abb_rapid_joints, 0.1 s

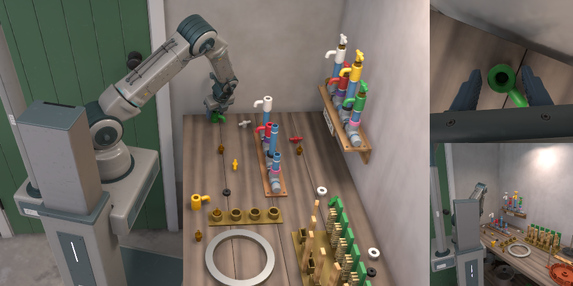R joints 49 52 22 101 10 25 -88, 558 -226 797, 28 25 -93, 68 -73 1, 49. Torso joints 523. Base. Camera -893 -564 1898, 75 17 -64, 23 -97 1
MoveAbsJ [49.1,52.2,22.0,100.8,10.2,24.6,-88.2], vmax, fine, tool0;
g_MoveTo 49.1;
Set_torso [523.3];
Set_base [0.0,0.0,0.0];

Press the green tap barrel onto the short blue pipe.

MoveAbsJ [49.1,52.3,22.0,100.9,10.2,24.4,-88.2], vmax, fine, tool0;
